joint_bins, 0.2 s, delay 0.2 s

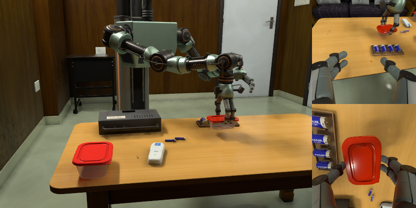R joints 64 -18 34 -8 -98 40, 662 -53 77, 0 -1 -100, 91 -42 0, 78, tips 0 -51 145, 12 44 146, -12 45 146. L joints 2 42 121 64 -60 71, 540 237 146, 63 -53 -56, -64 -77 0, 79, tips 0 48 145, 12 -47 146, -12 -48 147. Torso joints 304. Base. Camera 1383 -974 420, -77 60 -24, 61 79 0

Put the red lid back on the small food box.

118 134 146 128 121 120 129 128 128 128 128 128 128 128 128 128 128 128 128 128 127 128 159 128 128 128 128 128 128 128 128 128 128 128 128 128
